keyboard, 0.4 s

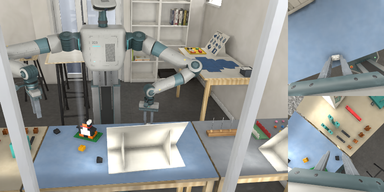R -601 739 1193, 0 100 1, -64 -1 77, 52. L 58 919 1383, 1 100 0, -99 1 13, 31. Base. Camera 934, 1 45 89, 100 -3 0

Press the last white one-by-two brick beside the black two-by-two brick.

L> a3 r24 s3 q2 x10
